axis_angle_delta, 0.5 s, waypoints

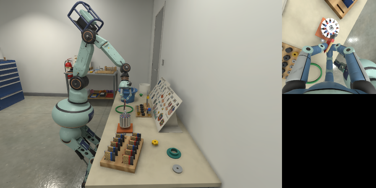R 355 -142 214, 2 -41 -91, -100 1 -2, 4, tips 0 -12 147, 6 6 144, -7 6 144. Base. Camera 407 -1137 612, 7 94 -33, 100 -6 5

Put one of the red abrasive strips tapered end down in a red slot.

position: 0.0 0.2 -2.8; rotation: 0.00 0.43 0.90 1.7; gripper: 0.1; thumb: 0.0 1.1 -0.6; index: -0.6 -0.7 -0.5; middle: 0.5 -0.6 -0.4
base: 0.0 0.0 0.0
